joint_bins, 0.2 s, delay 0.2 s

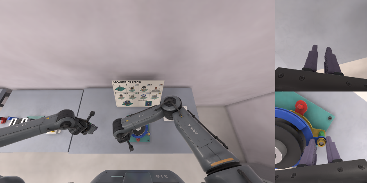R joints 60 -9 -113 96 -76 -31 158, 191 79 106, 0 -1 -100, -63 77 0, 26. L joints 75 73 -120 130 -56 -31 -72, 239 326 158, 0 0 -100, -50 -87 0, 20. Torso joints 642. Base. Head 0 67. Camera 218 0 901, 39 0 -92, 0 -100 0

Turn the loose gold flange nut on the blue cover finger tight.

135 126 121 131 137 133 97 71 128 128 128 128 128 128 128 56 128 128 128 128 128 128
